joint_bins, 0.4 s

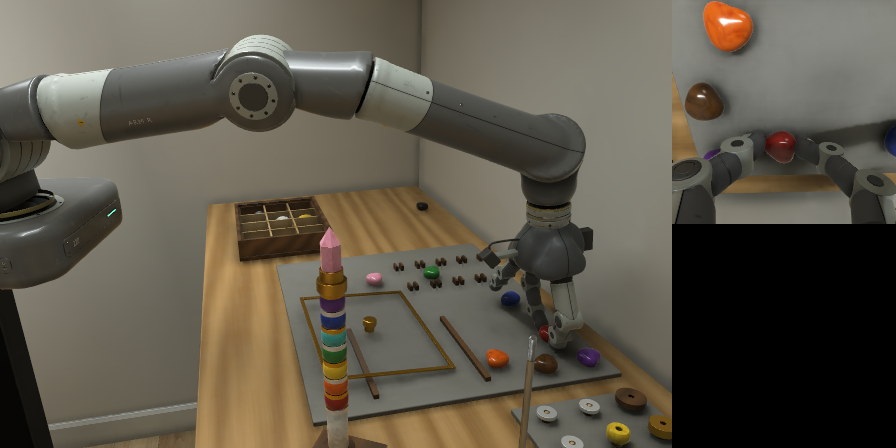R joints 5 75 13 37 -32 75 -117, 851 -2 35, 10 3 -99, -15 99 2, 26, tips 0 -30 178, 30 126 156, 0 19 175, -30 126 155. Torso joints 744. Base. Camera 555 -752 486, -3 94 -35, 100 2 -3

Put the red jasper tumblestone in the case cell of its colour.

128 122 128 130 127 133 126 19 128 128 128 128 128 128 128 128 128 128 128 128 128 128 128 128
